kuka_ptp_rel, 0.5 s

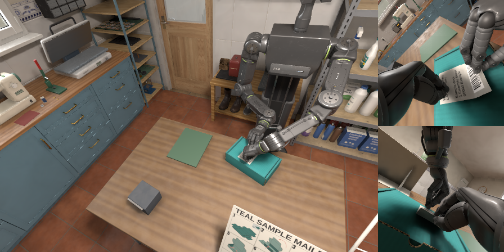R joints -4 9 -42 103 107 62 -90, 474 -86 957, 67 -12 -73, 66 -35 67, 0, tips 14 31 104, 18 40 105, 4 41 105, -11 39 103, -23 40 92. L joints 69 -1 -94 43 108 -50 -58, 553 -96 947, 0 5 -100, 0 100 5, 0, tips 10 -36 102, 19 -39 104, 3 -42 106, -10 -42 102, -23 -44 92. Torso joints 878. Base. Camera 1203 -87 1832, -62 -33 -71, -38 92 -9

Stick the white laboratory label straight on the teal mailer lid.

R: PTP_REL {A1 1.07, A2 0.85, A3 -1.13, A4 -0.16, A5 0.96, A6 1.20, A7 0.37}
R: SET_ring({ring_x 0.8, ring_y -1.0, ring_z -1.1})
L: PTP_REL {A1 -1.00, A2 -1.30, A3 0.77, A4 -3.07, A5 0.25, A6 -0.40, A7 -2.19}
